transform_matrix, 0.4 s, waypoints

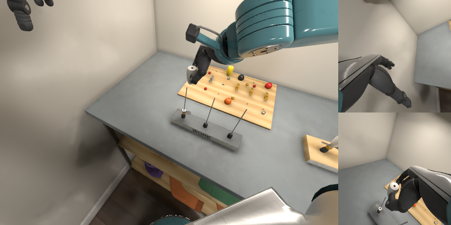R 462 -201 1068, 21 31 -93, 87 -49 3, 14, tips 18 26 107, 17 65 108, 7 45 62. L 500 92 1245, 3 14 -99, -100 6 -2, 96, tips 15 12 123, 21 -106 124, 4 -106 125. Base. Head -19 50. Camera 156 -25 1319, 60 -21 -77, -33 -95 0
right matrix: 0.444 0.871 0.208 0.462 0.815 -0.489 0.309 -0.201 0.371 0.032 -0.928 1.068; gripper: 0.014; thumb: 0.018 0.026 0.107; index: 0.017 0.065 0.108; middle: 0.007 0.045 0.062
left matrix: -0.053 -0.998 0.032 0.500 -0.989 0.057 0.138 0.092 -0.140 -0.024 -0.990 1.245; gripper: 0.096; thumb: 0.015 0.012 0.123; index: 0.021 -0.106 0.124; middle: 0.004 -0.106 0.125
base: 0.000 0.000 0.000
head: -0.333 0.880

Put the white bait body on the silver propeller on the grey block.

right matrix: 0.445 0.872 0.206 0.465 0.815 -0.490 0.311 -0.202 0.372 0.029 -0.928 1.061; gripper: 0.000; thumb: 0.017 0.030 0.104; index: 0.018 0.059 0.105
head: -0.330 0.880
